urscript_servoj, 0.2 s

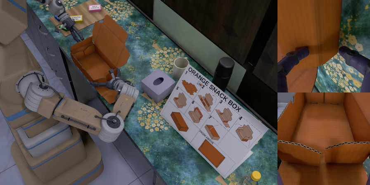R joints 60 53 -72 97 -40 31 134, 390 -123 846, -1 91 -41, 100 1 0, 126, tips 0 -80 143, 0 78 144. L joints 91 58 -100 114 -30 16 64, 402 136 884, 14 -79 -60, -2 60 -80, 48, tips 0 33 146, 0 -32 147. Torso joints 411. Base. Camera -32 -1018 2006, 35 49 -80, 81 -58 0
servoj([1.0453, 0.9184, -1.2586, 1.6956, -0.7013, 0.5467, 2.3434]) # right
rq_move(0) # right
set_thumb([0.000, -0.080, 0.143]) # right
set_index([0.000, 0.078, 0.144]) # right
servoj([1.5849, 1.0162, -1.7530, 1.9831, -0.5264, 0.2798, 1.1250]) # left
rq_move(158) # left
set_thumb([0.000, 0.033, 0.146]) # left
set_index([0.000, -0.032, 0.147]) # left
set_torso([0.411])
set_base([0.000, 0.000, 0.0000])

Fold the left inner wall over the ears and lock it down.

servoj([1.0458, 0.9174, -1.2590, 1.6957, -0.7015, 0.5464, 2.3427]) # right
set_thumb([0.000, -0.065, 0.149]) # right
set_index([0.000, 0.051, 0.152]) # right
servoj([1.5430, 0.9574, -1.7323, 1.9864, -0.4786, 0.2275, 1.1517]) # left
rq_move(152) # left
set_index([0.000, -0.035, 0.147]) # left
set_base([0.000, 0.000, 0.0003])
